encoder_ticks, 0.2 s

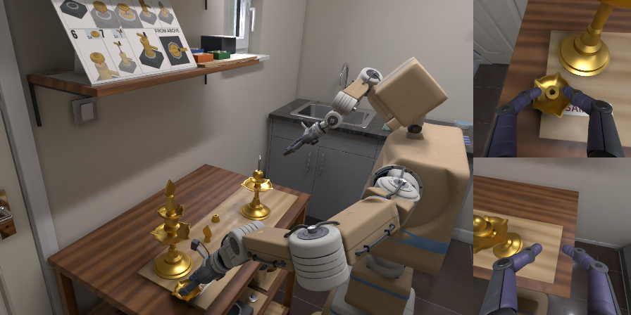R joints 131 34 -116 131 -63 -23 -96, 468 -199 1029, 70 12 -71, 18 -98 0, 33, tips 0 -25 146, 0 24 146. L joints 103 78 -125 108 -30 -26 -155, 470 487 851, 64 7 -77, 12 -99 0, 34, tips 0 25 146, 0 -25 147. Torso joints 459. Base. Camera 26 1028 1550, 45 -80 -40, -86 -51 4
3535,2438,729,3540,1336,1787,953,33,0,-25,146,0,24,146,3215,2932,630,3274,1702,1755,285,34,0,25,146,0,-25,147,459,0,0,2048

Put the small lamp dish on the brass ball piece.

3535,2438,729,3541,1336,1787,953,33,0,-25,145,0,25,146,3189,2920,623,3260,1739,1752,276,35,0,26,147,0,-25,147,459,0,0,2048
